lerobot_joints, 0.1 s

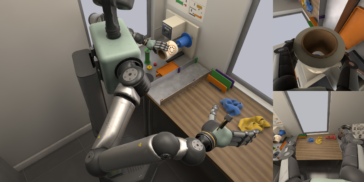R joints 110 136 -67 118 -58 41 171, 321 -551 674, 90 32 -29, 33 -94 -3, 126, tips 0 -75 145, 23 74 147, 0 74 147, -23 74 147. L joints -26 68 -8 94 -7 24 31, 506 415 216, 75 -52 -41, -14 48 -87, 111, tips 0 66 147, 23 -66 148, 0 -63 148, -23 -61 148. Torso joints 941. Base. Camera -100 -846 1317, 18 64 -75, 95 -32 -4
{"right_j1.pos": 109.7, "right_j2.pos": 136.4, "right_j3.pos": -67.0, "right_j4.pos": 118.5, "right_j5.pos": -58.4, "right_j6.pos": 40.9, "right_j7.pos": 171.3, "right_grip.pos": 100, "right_thumb_x.pos": 0.0, "right_thumb_y.pos": -75.3, "right_thumb_z.pos": 145.1, "right_index_x.pos": 23.0, "right_index_y.pos": 73.6, "right_index_z.pos": 146.7, "right_middle_x.pos": 0.0, "right_middle_y.pos": 73.6, "right_middle_z.pos": 146.7, "right_ring_x.pos": -23.0, "right_ring_y.pos": 73.6, "right_ring_z.pos": 146.7, "left_j1.pos": -25.9, "left_j2.pos": 67.7, "left_j3.pos": -8.4, "left_j4.pos": 94.3, "left_j5.pos": -7.1, "left_j6.pos": 23.6, "left_j7.pos": 31.2, "left_grip.pos": 88, "left_thumb_x.pos": 0.0, "left_thumb_y.pos": 66.1, "left_thumb_z.pos": 146.7, "left_index_x.pos": 23.0, "left_index_y.pos": -65.8, "left_index_z.pos": 148.1, "left_middle_x.pos": 0.0, "left_middle_y.pos": -62.9, "left_middle_z.pos": 147.7, "left_ring_x.pos": -23.0, "left_ring_y.pos": -60.7, "left_ring_z.pos": 147.8, "t1.pos": 940.8, "forward.pos": 0.0, "left.pos": 0.0, "turn_left.pos": 0.0}

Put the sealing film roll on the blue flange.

{"right_j1.pos": 109.7, "right_j2.pos": 136.4, "right_j3.pos": -67.1, "right_j4.pos": 118.4, "right_j5.pos": -58.3, "right_j6.pos": 40.9, "right_j7.pos": 171.3, "right_grip.pos": 100, "right_thumb_x.pos": 0.0, "right_thumb_y.pos": -75.3, "right_thumb_z.pos": 145.1, "right_index_x.pos": 23.0, "right_index_y.pos": 73.6, "right_index_z.pos": 146.7, "right_middle_x.pos": 0.0, "right_middle_y.pos": 73.6, "right_middle_z.pos": 146.8, "right_ring_x.pos": -23.0, "right_ring_y.pos": 73.6, "right_ring_z.pos": 146.8, "left_j1.pos": -22.2, "left_j2.pos": 66.9, "left_j3.pos": -10.1, "left_j4.pos": 92.5, "left_j5.pos": -8.4, "left_j6.pos": 24.0, "left_j7.pos": 30.5, "left_grip.pos": 77, "left_thumb_x.pos": 0.0, "left_thumb_y.pos": 34.5, "left_thumb_z.pos": 149.5, "left_index_x.pos": 23.0, "left_index_y.pos": -62.4, "left_index_z.pos": 149.1, "left_middle_x.pos": 0.0, "left_middle_y.pos": -44.6, "left_middle_z.pos": 150.0, "left_ring_x.pos": -23.0, "left_ring_y.pos": -44.7, "left_ring_z.pos": 149.5, "t1.pos": 941.0, "forward.pos": 0.0, "left.pos": 0.0, "turn_left.pos": 0.0}
